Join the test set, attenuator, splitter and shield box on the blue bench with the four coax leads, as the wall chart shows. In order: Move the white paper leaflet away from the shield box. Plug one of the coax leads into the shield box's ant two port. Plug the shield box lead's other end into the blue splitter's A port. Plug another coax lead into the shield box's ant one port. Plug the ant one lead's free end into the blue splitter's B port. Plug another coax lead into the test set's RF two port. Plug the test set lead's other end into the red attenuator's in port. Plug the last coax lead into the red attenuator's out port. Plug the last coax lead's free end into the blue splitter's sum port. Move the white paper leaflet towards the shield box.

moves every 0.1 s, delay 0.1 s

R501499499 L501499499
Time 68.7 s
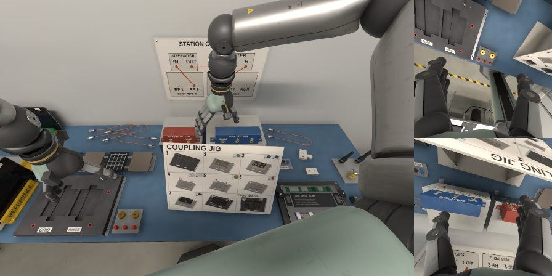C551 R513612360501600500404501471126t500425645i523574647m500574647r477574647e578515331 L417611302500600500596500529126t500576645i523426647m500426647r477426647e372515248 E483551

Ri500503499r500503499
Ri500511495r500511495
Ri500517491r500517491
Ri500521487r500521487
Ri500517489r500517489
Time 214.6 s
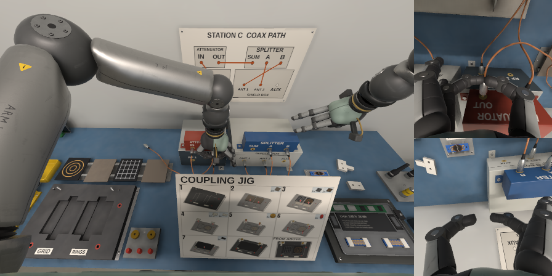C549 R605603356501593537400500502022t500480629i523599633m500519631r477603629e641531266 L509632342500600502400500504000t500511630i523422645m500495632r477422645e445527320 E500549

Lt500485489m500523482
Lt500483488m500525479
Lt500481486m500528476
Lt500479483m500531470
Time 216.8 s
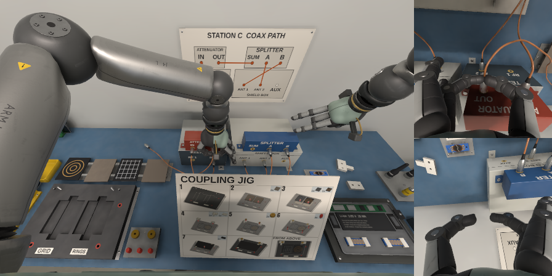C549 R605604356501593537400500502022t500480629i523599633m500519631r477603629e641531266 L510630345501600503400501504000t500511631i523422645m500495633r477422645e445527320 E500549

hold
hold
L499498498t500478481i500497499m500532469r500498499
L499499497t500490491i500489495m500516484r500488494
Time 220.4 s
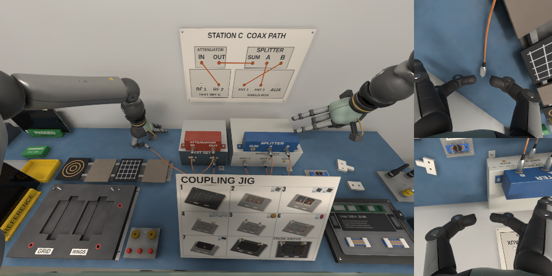C549 R605604356501593537400500502022t500480629i523599633m500519631r477603629e641531265 L432651377491599511436503423022t500520629i523397629m500481630r477398630e404542314 E500549

L500517499t500495497i500503502m500508496r500504503
L500520499t500500499i500501500m500501500r500500499
L500519499t500496498i500501501m500506498r500502502
L500516499t500501501i500498498m500497502r500497498e503516503
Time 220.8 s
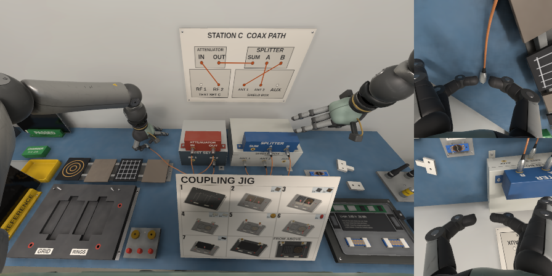C549 R605604356501593537400500502022t500480629i523599633m500519631r477603629e641531265 L432657377491599511436503423014t500518628i523400631m500486628r477400631e406546315 E500549

L499511499500500500500m500498502e501515502
L499506498e502509501
Le501505501
hold
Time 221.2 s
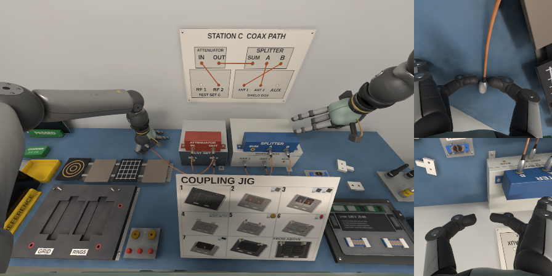C549 R605604356501593537400500502022t500480629i523599633m500519631r477603629e641531266 L432662377491599511436503423016t500518628i523400631m500484630r477397629e406551315 E500549

Lt500501502i500497497m500499501
Lt500499501m500501500
Lt500495501i500498498m500504500
L499501498m500505500
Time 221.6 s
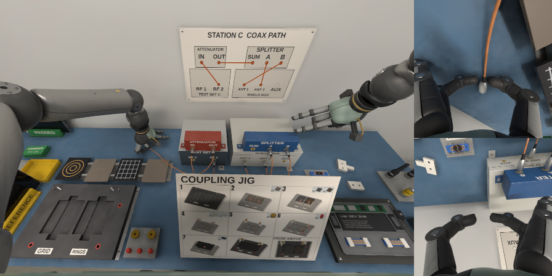C549 R605603356501593537400500502022t500480629i523599633m500519631r477603629e641531266 L432662377491599511437503423016t500518628i523400631m500484630r477397629e405551315 E500549

hold
L499501499t500497500m500505500
Lt500497500m500505500
Lt500498499m500506497
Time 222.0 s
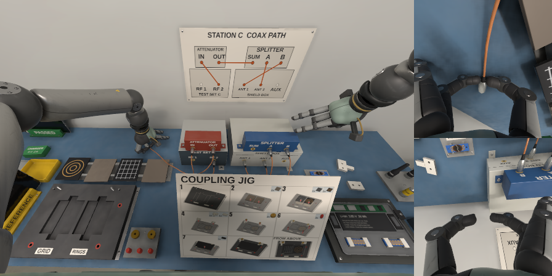C549 R605603356501593537400500502022t500480629i523599633m500519631r477603629e641531266 L432662377491599511436503423007t500514628i523400631m500489631r477397629e406551315 E500549

Lt500490494i500501500m500517488r500503503
Lt500483487i500503503m500527477r500506505
Lt500482486i500506505m500527476r500508506
Lt500481487i500508506m500527478r500506505
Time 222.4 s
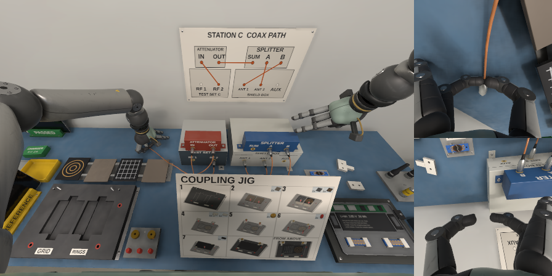C549 R605603356501593537400500502022t500480629i523599633m500519631r477603629e641531266 L432662378492599511436504423000t500511627i523400632m500494627r477401633e405551315 E500549

Lr500506505
Lr500507505
Lt500482488i500506505r500506504
Lt500484490m500526481r500503502
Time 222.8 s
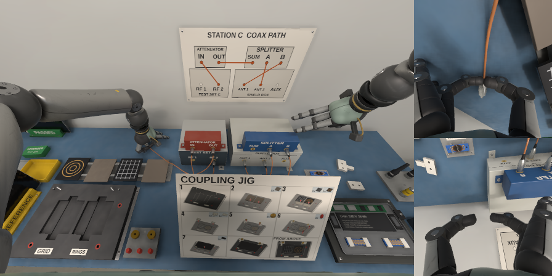C549 R605603356501593537400500502022t500480629i523599633m500519631r477603629e641531266 L432662378492599512436504423000t500510627i523401633m500494629r477408638e405551315 E500549

L498498497t500486491i500506505m500523483r500504502
L498481497t500488493i500507506m500521486r500503502
L498461497t500489494i500505504m500518489
L500445498500501501500t500491495i500501501m500514491r500502501
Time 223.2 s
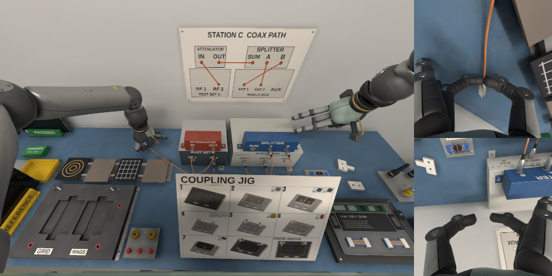C549 R605603356501593537400500502022t500480629i523599633m500519631r477603629e641531265 L432657377491599511436503423000t500510628i523407637m500494630r477411640e404549314 E500549

L502439496500502501500t500493497i500499499m500511494r500500499e498466495
L507443490500506501500t500495497i500498498m500509495r500498498e497467493
L513449484500511501500t500494497i500497498m500510494e496470491
L521460474500518501500t500493496i500495496r500496498e495475490
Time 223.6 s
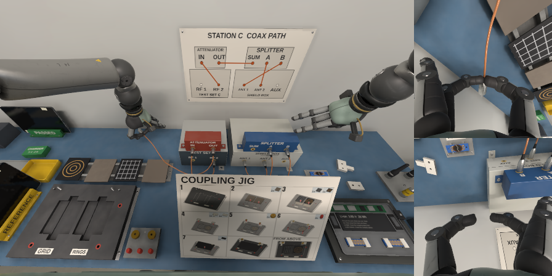C549 R605604356501593537400500502022t500480629i523599633m500519631r477603629e641531266 L435630374491599513429503429000t500510629i523409638m500494631r477411639e400532309 E500549

L529469466500523502500m500511493e495479490
L533474460500527502500t500492495m500512492e496481491
L536473458501529502500e498482492
L536473457501529501500t500491495m500514491e501480492
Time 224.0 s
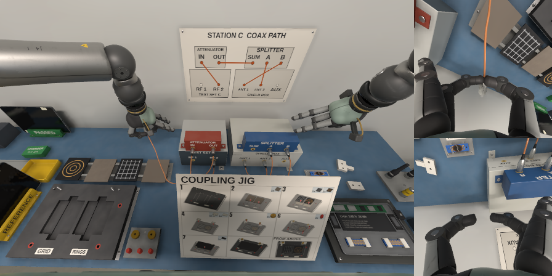C549 R605603356501593537400500502022t500480629i523599633m500519631r477603629e641531266 L447619360493598516410501456000t500510629i523407637m500494631r477408638e398525305 E500549

L536475459501528501500e507472491
L540480465501524499500t500490494i500497498m500515490e513474495
L545485471500519497500e516484502
L550493481499512494500i500498498m500517488r500501500e520495510
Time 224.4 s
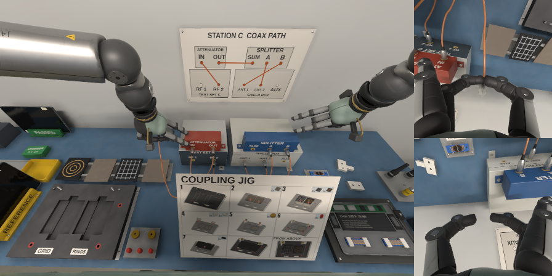C549 R605603356501593537400500502022t500480629i523599633m500519631r477603629e641531266 L467608343501598520400502497000t500510629i523405636m500494631r477408638e402513302 E500549

L556499489499507491500t500489493e524502515
L559503493498503490500i500501500m500518487r500502501e527507518
L558504495498501490500t500488492i500504503m500519487r500503502e528511519
L559505495498501489500i500507504m500519486r500504503e529512518
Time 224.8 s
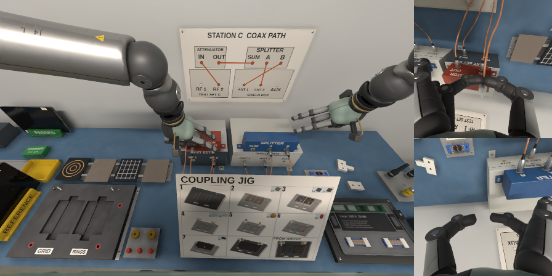C549 R605604356501593537400500502022t500480629i523599633m500519631r477603629e641531266 L493609339516597518401515503000t500510629i523406636m500494631r477410639e413515309 E500549

L558505496499501489500t500487491i500507504m500520485r500504502e529512516
L559504496499501489500i500505503m500521485e530514516
L559504496499501489500i500503502m500521484e531517515
L559505496499501489500t500486490m500522483e532517513
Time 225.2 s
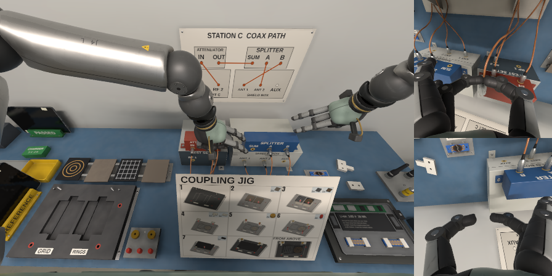C549 R605604356501593537400500502022t500480629i523599633m500519631r477603629e641531266 L516611338529595515404529504000t500510629i523413640m500494631r477414641e423519315 E500549

L558507496499501489500m500523483e531520512
L555511496498502488500e529524511
L550517496498502488500t500485489m500524481r500501501e524532511
L533526497499501490500e512539510
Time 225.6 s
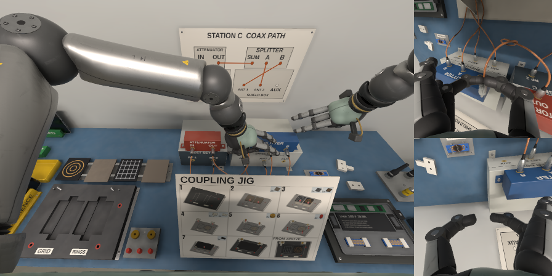C549 R605604356501593537400500502022t500480629i523599633m500519631r477603629e641531266 L542616337544589512410544505000t500510629i523414641m500494631r477414641e437527320 E500549

L517532498499501491500t500484488i500501501m500525479
L505533499499501492500
L499529499500500494500t500483487i500502501m500526478r500502501
L498517499500500496500r500503501
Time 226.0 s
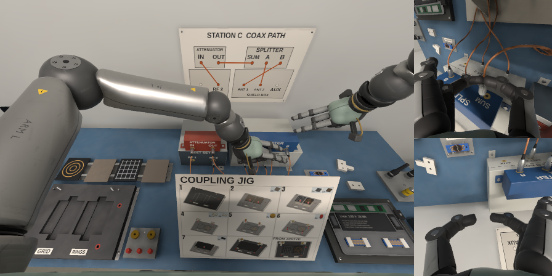C549 R604604356501593537400500502022t500480629i523599633m500519631r477603629e641531266 L549629336554583510416554505000t500510629i523415642m500494631r477415642e439543323 E500549

L499505499t500485489i500503502m500523482r500505503
Lt500489492i500505503m500518487r500507503
L499499498t500489493i500505502m500517488
L498499499i500502501r500503501
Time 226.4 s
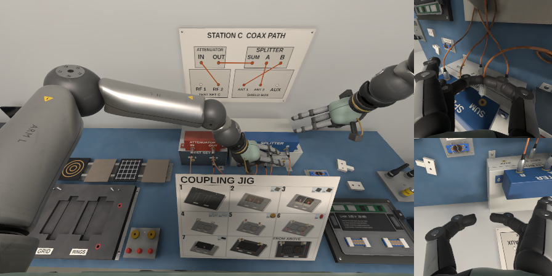C549 R605604356501593537400500502022t500480629i523599633m500519631r477603629e641531266 L549632336556582510417556505000t500510629i523419644m500494631r477421644e438547323 E500549

L498500504498501500500i500501500
L498500509496503500500i500502500
L498500511496503500500
L498499512496502500500
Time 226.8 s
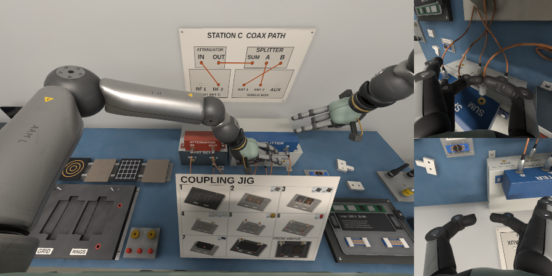C549 R605604356501593537400500502022t500480629i523599633m500519631r477603629e641531266 L549632340556583504417556505000t500510629i523423645m500494631r477423645e438548323 E500549

L499499510
L499498507
L499498505t500488492i500499500m500519487
Lt500486490m500522483e503496500
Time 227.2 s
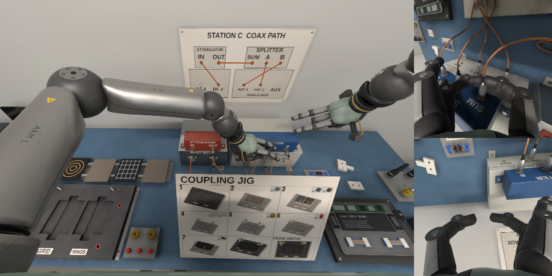C549 R605603356501593537400500502022t500480629i523599633m500519631r477603629e641531266 L549632343556583502417556505000t500510629i523423645m500494631r477423645e438548324 E500549

L498499504t500484488m500524480
Lt500482487m500527477
Lt500479484m500530472
L497497505t500479483m500531470
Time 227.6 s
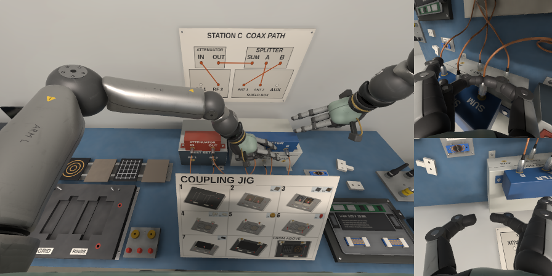C549 R605604356501593537400500502022t500480629i523599633m500519631r477603629e641531266 L549632343556583502417556505000t500509629i523422645m500494631r477423645e439547324 E500549

L496495506m500532470
L496493507501499500500
L496492509502499500500
L496493510t500478482m500532469
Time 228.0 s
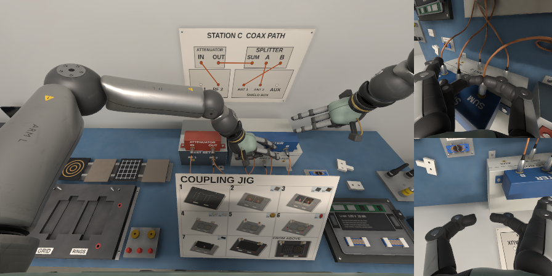C549 R604604356501593537400500502022t500480629i523599633m500519631r477603629e641531266 L548631343556583501417556505000t500509630i523422645m500494632r477423645e438547324 E500549

L496493512
L496494514
L496494515
hold
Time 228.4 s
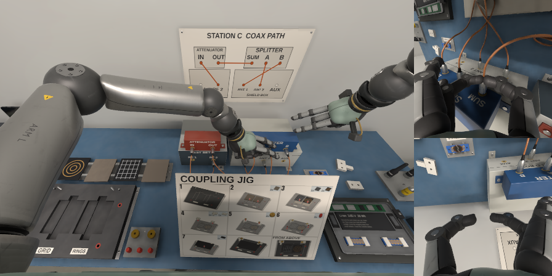C548 R604603356501593537400500502022t500480629i523599633m500519631r477603629e641531267 L548631345556583501417556505000t500509630i523422645m500494632r477423645e438546324 E500549

L497495511
hold
hold
hold
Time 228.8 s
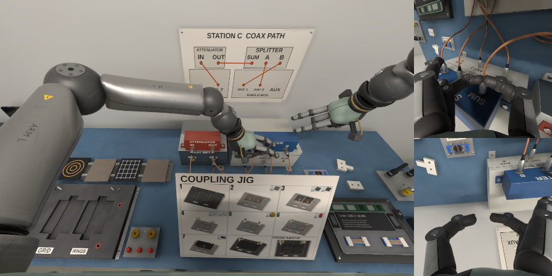C548 R604603356501593537400500502022t500480629i523599633m500519631r477603629e640531267 L548631345556583501417556505000t500509630i523422645m500494632r477423645e438546324 E500549

hold
hold
L497496507
L497497503
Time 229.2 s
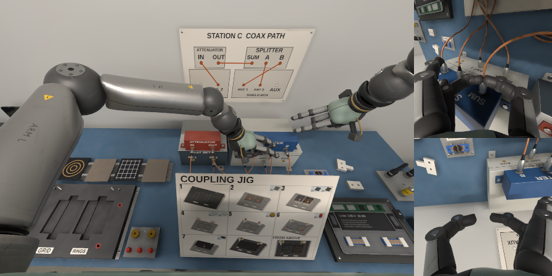C548 R604603356501593537400500502022t500480629i523599633m500519631r477603629e640531267 L548631345556583501417556505000t500509630i523422645m500494632r477423645e438546324 E500549

L498498500
L498498497
L498498496
hold
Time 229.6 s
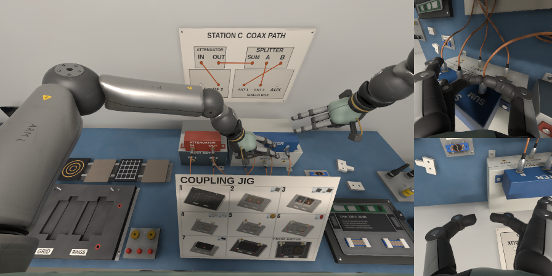C549 R604604356501593537400500502022t500480629i523599633m500519631r477603629e641531266 L548631344556583503417556505000t500509630i523422645m500493632r477423645e438546323 E500549

hold
Lt500480483i500498499m500530472r500497499
L498499496t500493492i500489494m500514486r500488494
Lt500508498i500479487m500492497r500483490
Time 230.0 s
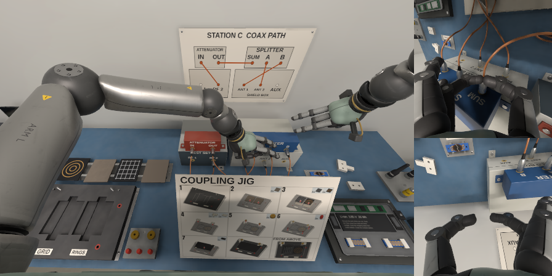C549 R604604355501593537400500502022t500480629i523599633m500519631r477603629e641531265 L548631343556583503417556505000t500509630i523419644m500493632r477419644e437546323 E500549

L498499495t500515500i500482489m500484498r500482489
L498498495t500517502i500488491m500482500r500484489
L499495497t500512501i500492494m500487501r500491493
L499481496501501500500t500506500m500495501r500495496
